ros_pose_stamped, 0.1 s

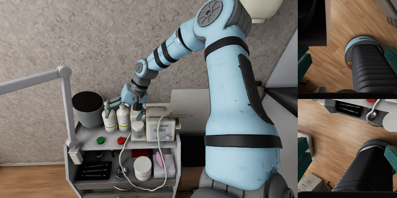R 449 -305 1036, 30 32 -90, -50 -75 -43, 120. L 553 212 984, 0 0 -100, 0 -100 0, 120. Camera 80 -64 1442, 55 -59 -59, -73 -68 0
right_pose: {position: {x: 0.4487, y: -0.3047, z: 1.0358}, orientation: {x: -0.931, y: 0.287, z: -0.096, w: 0.203}}
right_gripper: {position: 0.1199}
left_pose: {position: {x: 0.5532, y: 0.2119, z: 0.9842}, orientation: {x: -1.000, y: 0.000, z: 0.000, w: 0.000}}
left_gripper: {position: 0.1200}

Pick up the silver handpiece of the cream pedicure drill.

right_pose: {position: {x: 0.4662, y: -0.3161, z: 1.0115}, orientation: {x: -0.897, y: 0.348, z: -0.145, w: 0.229}}
left_pose: {position: {x: 0.5526, y: 0.2120, z: 0.9845}, orientation: {x: -1.000, y: 0.000, z: 0.000, w: 0.000}}
